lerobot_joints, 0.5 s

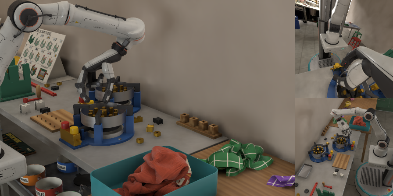R joints 14 29 79 -51 147 158, 489 -110 986, -22 -18 -96, -70 71 2, 47, tips 21 33 177, 33 101 178, 9 101 178, -14 57 93, -31 56 83. Torso joints 437. Base. Camera -455 -1437 1513, 64 70 -31, 74 -68 -1
{"j1.pos": 13.8, "j2.pos": 29.0, "j3.pos": 78.8, "j4.pos": -51.3, "j5.pos": 147.5, "j6.pos": 157.6, "grip.pos": 35, "thumb_x.pos": 21.4, "thumb_y.pos": 32.5, "thumb_z.pos": 176.8, "index_x.pos": 33.5, "index_y.pos": 100.9, "index_z.pos": 178.2, "middle_x.pos": 9.3, "middle_y.pos": 101.0, "middle_z.pos": 178.1, "ring_x.pos": -14.0, "ring_y.pos": 57.3, "ring_z.pos": 93.4, "little_x.pos": -30.5, "little_y.pos": 56.5, "little_z.pos": 83.3, "t1.pos": 436.6, "forward.pos": 0.0, "left.pos": 0.0, "turn_left.pos": 0.0}

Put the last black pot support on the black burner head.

{"j1.pos": 18.6, "j2.pos": 16.5, "j3.pos": 86.3, "j4.pos": -57.6, "j5.pos": 151.7, "j6.pos": 139.5, "grip.pos": 44, "thumb_x.pos": 21.5, "thumb_y.pos": 26.3, "thumb_z.pos": 176.8, "index_x.pos": 33.5, "index_y.pos": 107.5, "index_z.pos": 178.2, "middle_x.pos": 9.3, "middle_y.pos": 107.6, "middle_z.pos": 178.1, "ring_x.pos": -14.0, "ring_y.pos": 57.3, "ring_z.pos": 93.6, "little_x.pos": -30.5, "little_y.pos": 55.5, "little_z.pos": 84.6, "t1.pos": 436.5, "forward.pos": 0.0, "left.pos": 0.0, "turn_left.pos": 0.0}
